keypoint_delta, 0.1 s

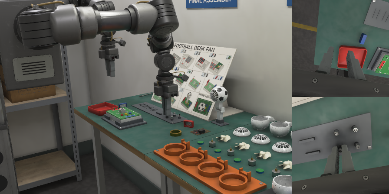R 57 440 1414, 0 100 0, 50 0 -87, 8. L -182 317 1669, 0 100 0, 50 0 -87, 29. Base. Camera 469, -2 25 97, 100 6 0

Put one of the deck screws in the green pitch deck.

R497481500503500494495500507 L500500500 B500500500
